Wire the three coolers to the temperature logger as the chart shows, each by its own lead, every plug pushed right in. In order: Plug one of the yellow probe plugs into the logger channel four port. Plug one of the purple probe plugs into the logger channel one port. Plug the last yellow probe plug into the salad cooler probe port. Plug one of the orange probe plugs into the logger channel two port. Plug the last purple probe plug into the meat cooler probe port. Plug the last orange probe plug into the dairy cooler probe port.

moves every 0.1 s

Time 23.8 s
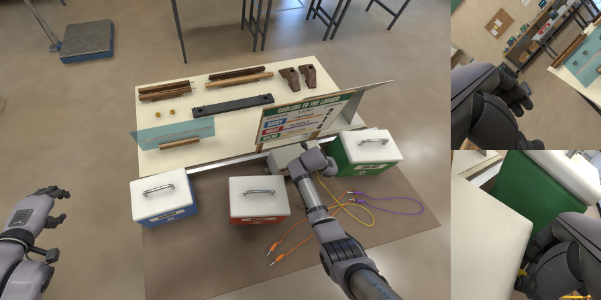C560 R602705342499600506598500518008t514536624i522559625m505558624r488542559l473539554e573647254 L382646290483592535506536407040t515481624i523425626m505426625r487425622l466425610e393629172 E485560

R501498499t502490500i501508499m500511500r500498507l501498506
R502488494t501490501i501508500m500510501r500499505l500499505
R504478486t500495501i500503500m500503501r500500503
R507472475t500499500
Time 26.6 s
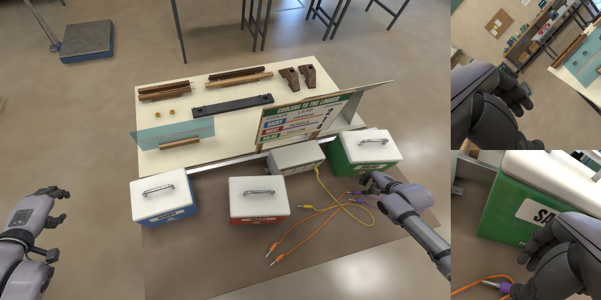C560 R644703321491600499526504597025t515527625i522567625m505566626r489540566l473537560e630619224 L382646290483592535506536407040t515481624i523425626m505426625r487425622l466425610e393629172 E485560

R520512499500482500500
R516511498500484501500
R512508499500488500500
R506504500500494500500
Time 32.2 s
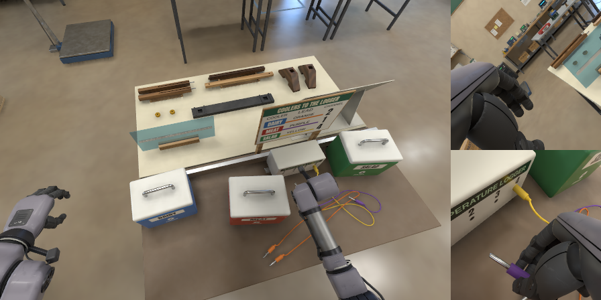C560 R577703316466594498586532540008t514534625i521558626m505556626r488543556l472540551e580652224 L382646290483592535506536407040t515481624i523425626m505426625r487425622l466425610e393629172 E485560

R473513504499513503500
R481511504500510502500
R490506502500505501500
hold
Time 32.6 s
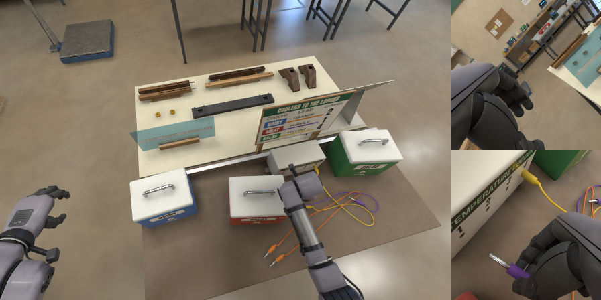C560 R570707318464593502590534529008t514534625i521558626m505556626r488543556l472540551e569654227 L382646290483592535506536407040t515481624i523425626m505426625r487425622l466425610e393629172 E485560

hold
hold
R498500508
R496500517500501500500
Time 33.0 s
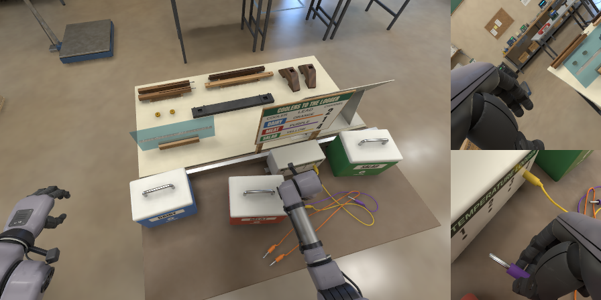C560 R569707320464593501589534529008t514534625i521558626m505556626r488543556l472540551e569654229 L382646290483592535506536407040t515481624i523425626m505426625r487425622l466425610e393629172 E485560

R495499521
R495499520
R495499517
R496499514
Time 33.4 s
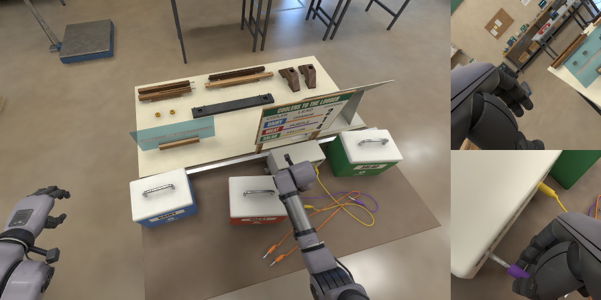C560 R567707328464593502590534528008t514534625i521558626m505556626r488543556l472540551e565653237 L382646290483592535506536407040t515481624i523425626m505426625r487425622l466425610e393629171 E485560

R498499508
hold
hold
hold
Rt504522492i499489496m500489495
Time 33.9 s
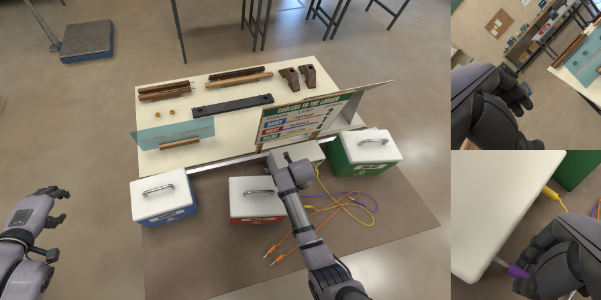C560 R567706330464593502590534528008t514534625i521558626m505556626r488543556l472540551e565653239 L382646290483592535506536407040t515481624i523425626m505426625r487425622l466425610e393629171 E485560

R499500501t505534485i499482493m500483491r500500501l500500501
R498499504t507543477i498477489m500479487
R497497508
R496497509l500501500
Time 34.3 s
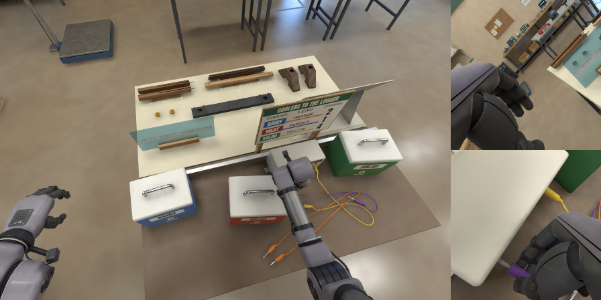C560 R566706331464593501590534528007t513535625i521557626m505556626r488543557l472540552e564652241 L382646290483592535506536407040t515481624i523425626m505426625r487425622l466425610e393629172 E485560

R495497511r500500499l500501499
hold
R498498505t506533485i499482492m500484491
R500500502t502512497i499494498m500494498r500500501
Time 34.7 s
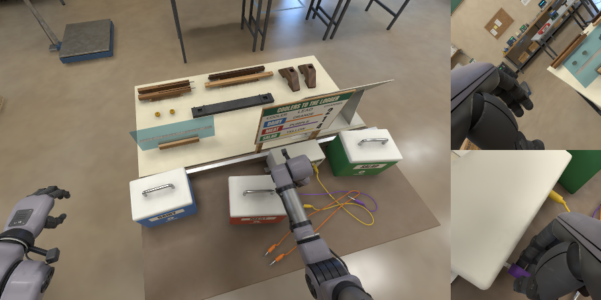C560 R566706332464593501590534528007t513535625i521557626m505556626r488543556l472540551e563652243 L382646290483592535506536407040t515481624i523425626m505426625r487425622l466425610e393629172 E485560

R501501500501501501500t500499500i500501500m500499500l500500501
R501499496500503501500m500501500
R501498492500505500500i500501500
R501499493500504500500t500500499m500501499
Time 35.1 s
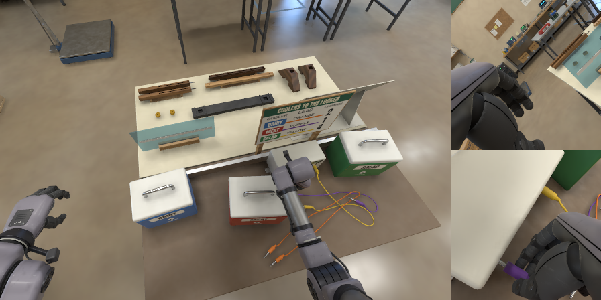C560 R566706330464593504591534523011t514533625i522560626m505558626r488543557l472541552e564652240 L382646290483592535506536407040t515481624i523425626m505426625r487425622l466425610e393629171 E485560

Rt500498499i500502499m500502499
Rt500496500i500504499m500505500r500499502l500499502
Rt501503500i500497499m500497500r500497509l501497508
Rt501505500i500499500m500495500
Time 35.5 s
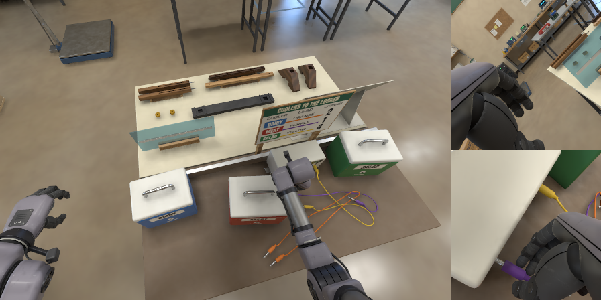C560 R566706330464593504591535523012t514532624i522561626m505559626r489540562l473538557e564652240 L382646290483592535506536407040t515481624i523425626m505426625r487425622l466425610e393629171 E485560

R500500501t501506500i500499500m500494500r500499506
Rt501501500i500501500m500494500
Rt502509497i500495498m500495497
Rt503524490i499487496m500489493r500500498l500500498
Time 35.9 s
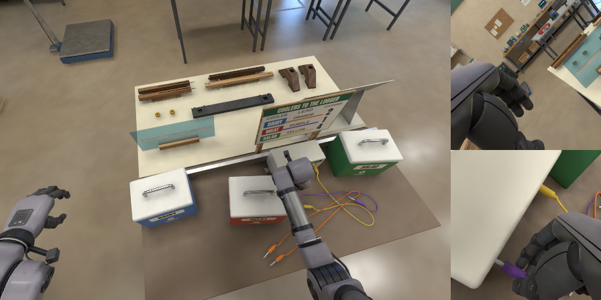C560 R567706330464593504591535523008t514534624i522559625m505555626r489540566l473537560e564652240 L382646290483592535506536407040t515481624i523425626m505426625r487425622l466425610e393629172 E485560

Rt505538481i498480492m500482488r500500497
Rt506540478i498479491m500480488r500500497l500500497
Rr500500497
Rr500500497l500500498
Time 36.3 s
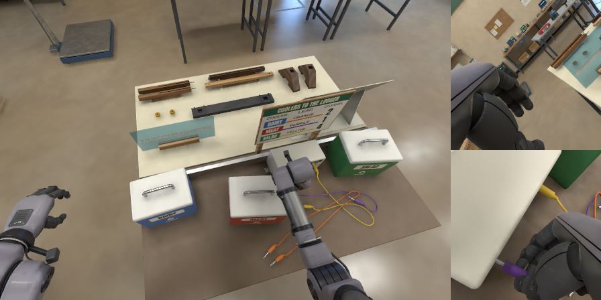C560 R567706330464593504591535523005t514537624i521559625m505555625r489540562l473537556e564652240 L382646290483592535506536407040t515481624i523425626m505426625r487425622l466425610e393629172 E485560

R499500501r500500497l500500498
R497498506i498479491r500500497l500500498
R494495511
R493494515i498478491m500479488r500501498l500501498
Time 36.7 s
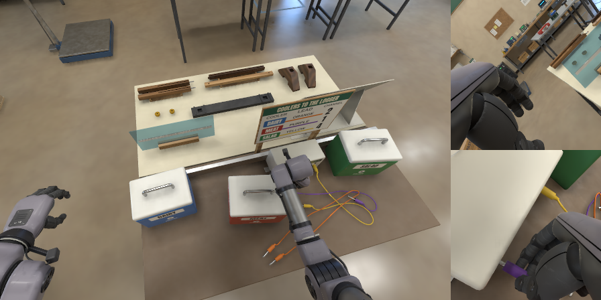C560 R566705331464593502591534522005t513537623i521559625m505556626r489540558l473538554e563652242 L382646290483592534506536407040t515481624i523425626m505426625r487425622l466425610e393629172 E485560

R493495518501500500500
R493494517
Rt508539479i498477490m500478487r500501499l500501498
hold
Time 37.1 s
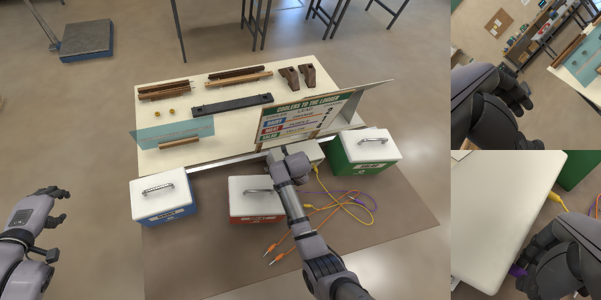C560 R565705334465594502592534522005t512538623i522559626m505556626r488542557l473539552e561651245 L383646290483592534506536407040t515481624i523425626m505426625r487425622l466425610e393629172 E485560

hold
R497497506m500477487r500501499l500501499
R498498503
R497497506
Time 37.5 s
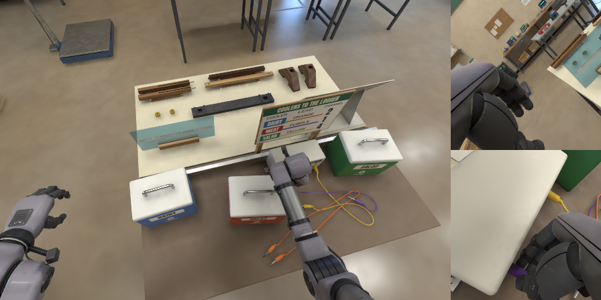C560 R565705333465593503591534522005t512538623i522560626m505556626r488543556l472540550e562651244 L382646290483592535506536407040t515481624i523425626m505426625r487425622l466425610e393629172 E485560

R495495510
R494494512
R493494513
hold
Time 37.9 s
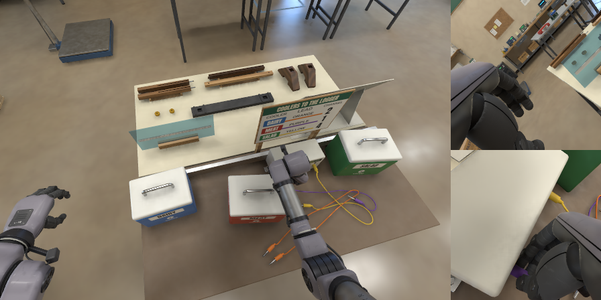C560 R565705334465594502592534521005t512538623i522560626m505557627r488543556l472540550e561651246 L383646290483592534506536407040t515481624i523425626m505426625r487425622l466425610e393629172 E485560

hold
hold
R498497505t508535482i498478491m500479488r500500501l500500501
R501500499t505518492i499489495m500491493r500499504l500499504
R501500499t503497500i500502499m500505498r500497507l501498507
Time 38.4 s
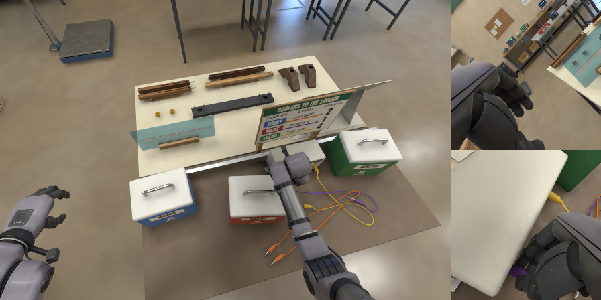C560 R566705333464593503591534522006t513537624i522560626m505557626r488542557l472540552e562651244 L382646290483592535506536407040t515481624i523425626m505426625r487425622l466425610e393629172 E485560

R500498499t502490501i501507499m500510499r500499506l500499506
R501489497t502489501i501507500m500510500r500499506l500499505
R502478493
R504467487t500497500i500501500m500501500
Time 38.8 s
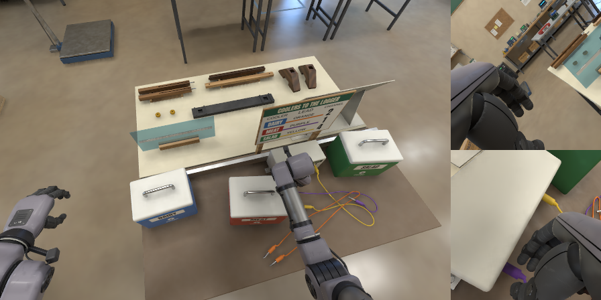C560 R566700332464593504591534523025t515527624i522567625m505567625r489540565l473538559e563652242 L382646290483592535506536407040t515481624i523425626m505426625r487425622l466425610e393629171 E485560

R505461481
R507469474t500501500
R508481469
R507499474
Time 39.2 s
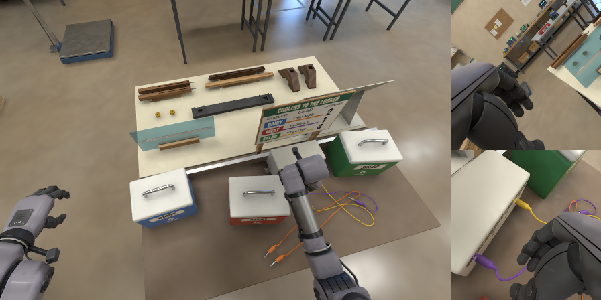C560 R568687321464593504591534523024t515527624i522567625m505566625r489540566l473538559e568653234 L382646290483592535506536407040t515481624i523425626m505426625r487425622l466425610e393629171 E485560

R505511481
R503511491
R501504497
hold
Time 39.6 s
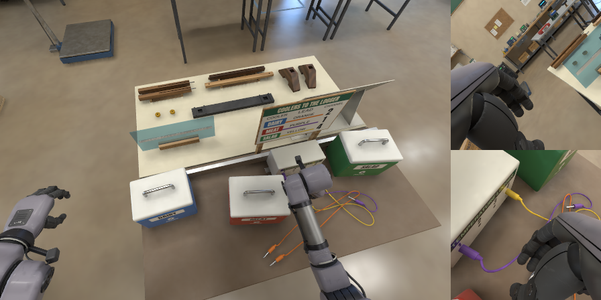C560 R570690316464593504591534523024t515527624i522567625m505566625r489540566l473538559e570654228 L382646290483592535506536407040t515481624i523425626m505426625r487425622l466425610e393629172 E485560

hold
R503502499500495499500
R507504497501489498500
R510505496501485497500
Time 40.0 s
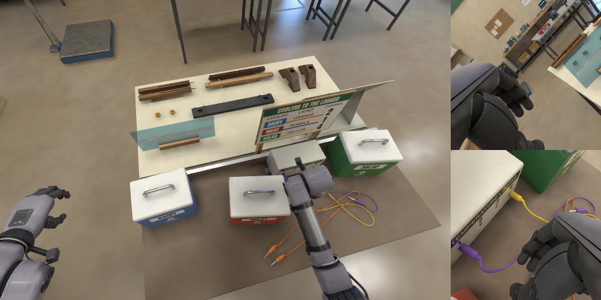C560 R571691316465594501590533530024t515527624i522567625m505566625r489540566l473538559e572654227 L382646290483592535506536407040t515481624i523425626m505426625r487425622l466425610e393629171 E485560

R511506495501483496500
R512506495502483496500
R512506494502482496500
R513506493502482496500
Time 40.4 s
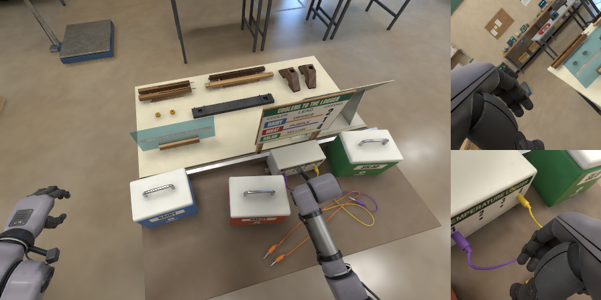C560 R576694313471596495582527551024t515527624i522567625m505566625r489540566l473538559e580653221 L382646290483592535506536407040t515481624i523425626m505426625r487425622l466425610e393629171 E485560

R513505494503482496500
R512506494503482497500
R512506494503482497500
R512506494504482497500
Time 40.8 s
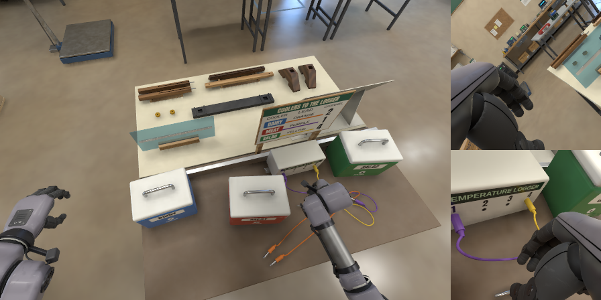C560 R582697310479597491563520575024t515527624i522567625m505566625r489540566l473538559e590650214 L382646290483592535506536407040t515481624i523425626m505426625r487425622l466425610e393629171 E485560

R512507494504483497500
R511508494504483498500
R511508495504482498500
R511509495504482498500
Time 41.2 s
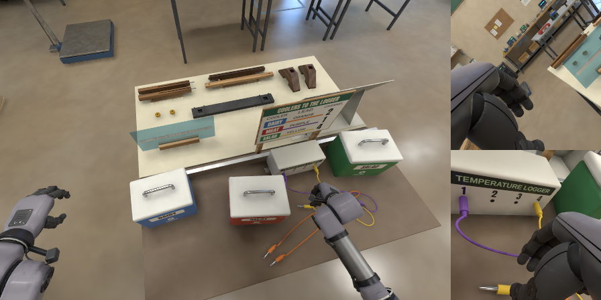C560 R588700308486599492541513590024t515527624i522567625m505566625r489540566l473538559e600644208 L382646290483592535506536407040t515481624i523425626m505426625r487425622l466425610e393629171 E485560

R510510494504482498500
R510511494504482499500
R510511495505482499500
R508509497504485499500
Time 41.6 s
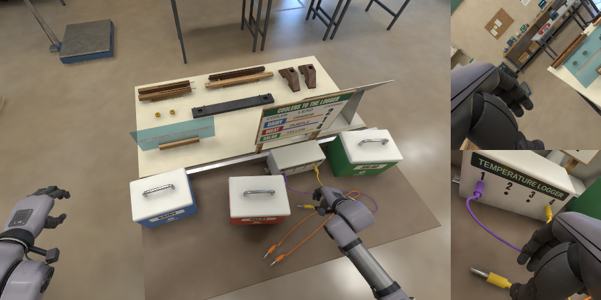C560 R592705305490599495515506599024t515527624i522567625m505566625r489540566l473538559e609638205 L382646290483592535506536407040t515481624i523425626m505426625r487425622l466425610e393629171 E485560

R505507497503489500500
R503504498502494500500
hold
hold
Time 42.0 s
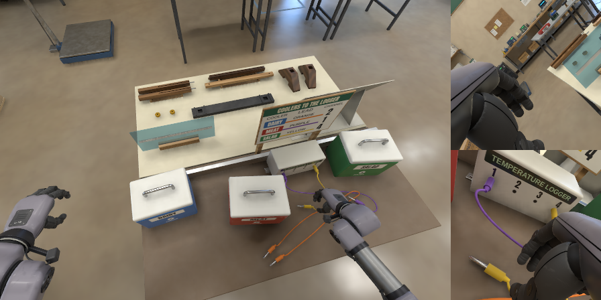C560 R594707305491600497504503600024t515527624i522567625m505566625r489540566l473538559e612636204 L382646290483592535506536407040t515481624i523425626m505426625r487425622l466425610e393629171 E485560

hold
R494508501500501499500
R489516501500501498500
R487518501500501498500
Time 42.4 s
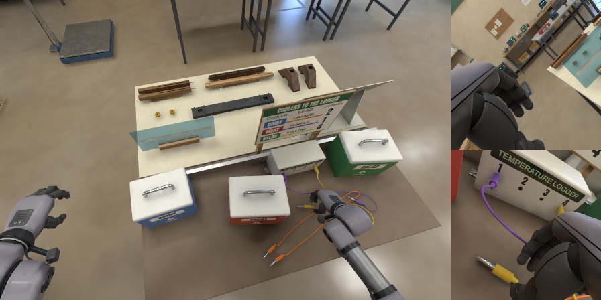C560 R591710305493600497505503600024t515527624i522567625m505566625r489540566l473538559e606640204 L382646290483592535506536407040t515481624i523425626m505426625r487425622l466425610e393629171 E485560

R491516501500501498500
R495513501
R498510500t500502500i500499500m500499500
R500506499t500505500i500496500m500496500
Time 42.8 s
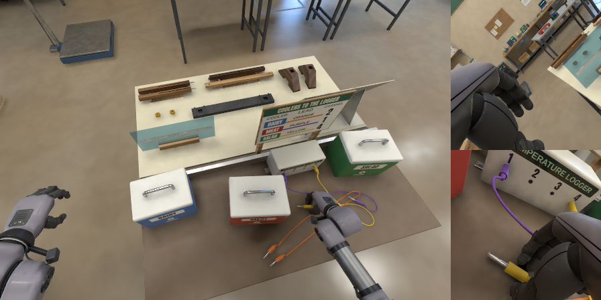C560 R589716305494600497506503600023t515528624i522567625m505566625r489540566l473538559e599644204 L382646290483592535506536407040t515481624i523425626m505426625r487425622l466425610e393629171 E485560

R500502500m500496500
R500502500t500504500i500496500m500496500
R500502499t500504500i500496500m500496501
Rt500504500i500496500m500496501
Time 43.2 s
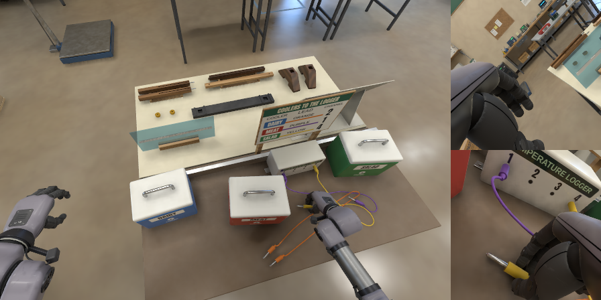C560 R589716306494600498506503600012t515534624i522561625m505560625r489540566l473538559e599644205 L382646290483592535506536407040t515481624i523425626m505426625r487425622l466425610e393629171 E485560

Rt500504500i500495500m500496501
R500503498t500501500i500499500m500501500
Rt500506498i500498499m500499499r500500499l500500499
R500504498t501512496i500496498m500496498r500500497l500500497
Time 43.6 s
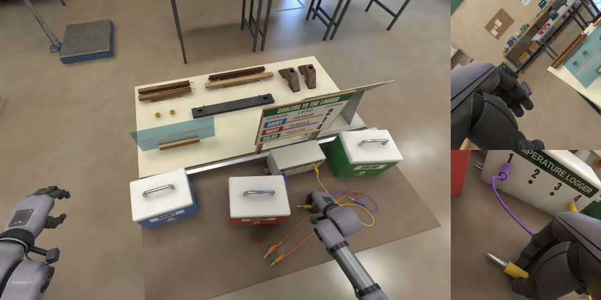C560 R589716306494600498506503600010t515535624i522560625m505559625r489540565l473538559e599644205 L382646290483592535506536407040t515481624i523425626m505426625r487425622l466425610e393629171 E485560

Rt501515495i499493498m500494498
R500503498r500500497l500500498
Rm500494498r500500497l500500498
R500500498l500500498
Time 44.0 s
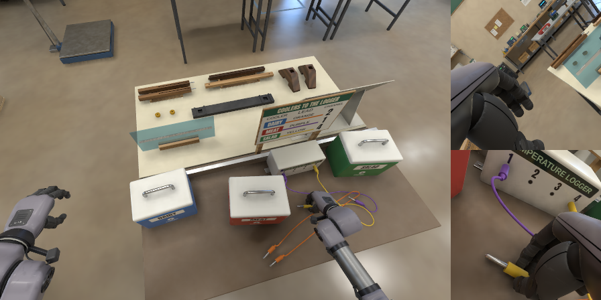C560 R589716306494600498506503600008t515536624i522560625m505558625r489540561l473538556e599644205 L382646290483592535506536407040t515481624i523425626m505426625r487425622l466425610e393629171 E485560

R500496498r500500497l500500498
R500488499t502511497m500495498l500501498
R501479500t502508497i500495498m500496498r500501497l500501498
R501477501l500501498
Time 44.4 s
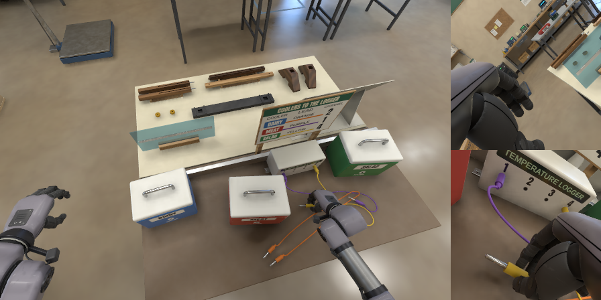C560 R589710305494600497506503600008t515535624i522559625m505558625r488541558l473539553e602642204 L382646290483592535506536407040t515481624i523425626m505426625r487425622l466425610e393629171 E485560

R501479501t501509497r500501498l500501498
R500488500m500497499r500501499
hold
Rr500501499l500501499
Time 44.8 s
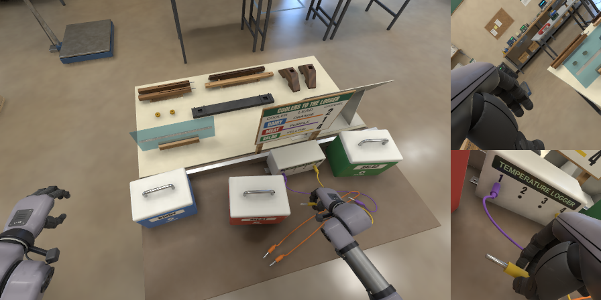C560 R589706305494600497506503600008t515535624i522559625m505558625r488542556l472540551e606640204 L382646290483592535506536407040t515481624i523425626m505426625r487425622l466425610e393629171 E485560

hold
hold
R506496501499505500500
R513493502499510500500
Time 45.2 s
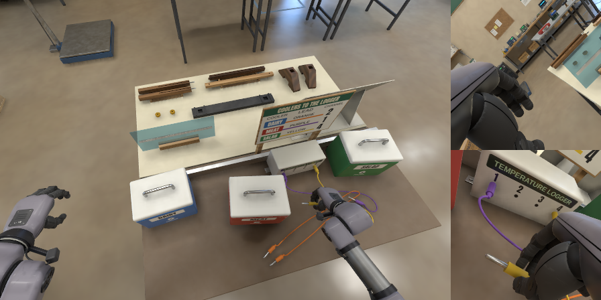C560 R591705305494600497511504599008t515535624i522559625m505558625r488543556l472540551e606640204 L382646290483592535506536407040t515481624i523425626m505426625r487425622l466425610e393629172 E485560

R520490502500514499500
R523489501500516499500
R525490501500518499500
R525491501500518499500
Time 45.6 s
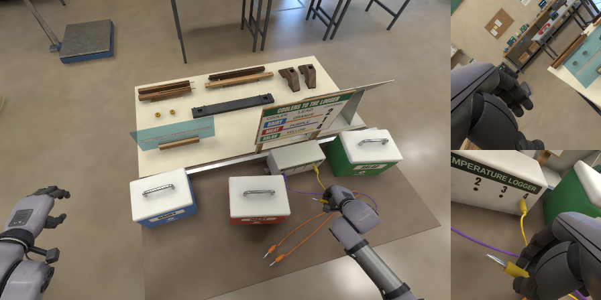C560 R600701306494600498532504595008t515535624i522559625m505558625r488543556l472540551e612636205 L382646290483592535506536407040t515481624i523425626m505426625r487425622l466425610e393629171 E485560

R526492501499518500500
R526494501499518500500t502509497
R527495501499518499500
R526496500499518499500
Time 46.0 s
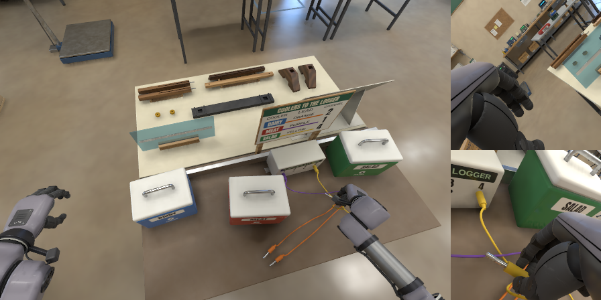C560 R612697306494600499560505580008t515536624i522560625m505558625r488543556l472540551e619631208 L382646290483592535506536407040t515481624i523425626m505426625r487425622l466425610e393629171 E485560

R527497501499519499500
R527497501499518499500
R527498502500518500500
R527500502500518500500
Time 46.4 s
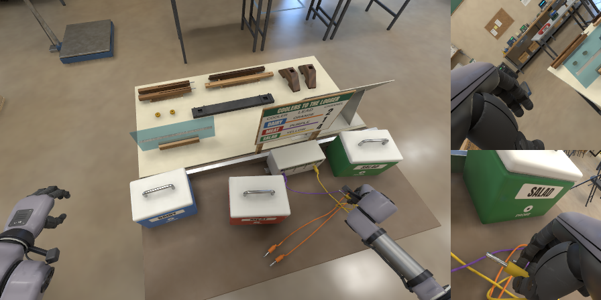C560 R624697307493600500580505560008t515536624i522560625m505558625r488543556l472540551e623627212 L382646290483592535506536407040t515481624i523425626m505426625r487425622l466425610e393629171 E485560

R527501503499518500500
R526502503499518500500
R526504503499518499500
R526506504499518499500
